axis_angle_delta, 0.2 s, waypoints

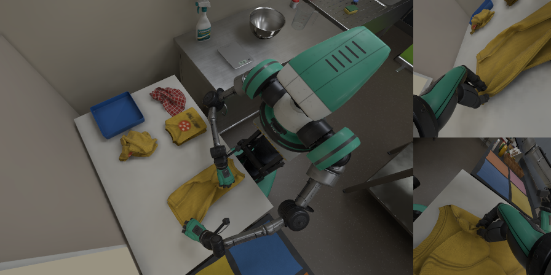R 357 36 866, 0 0 -100, 11 99 -1, 0, tips 14 40 125, 22 52 126, 5 52 126, -13 47 122, -28 49 109. L 619 126 838, 10 -9 -99, -33 94 -12, 8, tips 15 -32 125, 21 -53 126, 4 -57 126, -13 -56 122, -28 -63 109. Base. Camera 629 162 1916, -28 -34 -90, -83 55 5

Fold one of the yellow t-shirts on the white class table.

right position: 0.0 0.0 0.0; thumb: 0.5 3.4 -1.7; index: -0.3 -2.1 -1.0; middle: 0.0 -0.9 -0.4; ring: 0.0 0.0 0.0; little: 0.0 0.1 0.0
left position: 0.0 0.3 0.0; gripper: 0.0; thumb: 0.0 -0.6 0.0; index: 0.0 0.6 -0.1; middle: 0.0 0.6 0.0; ring: 0.0 0.6 -0.1; little: 0.0 0.5 0.0
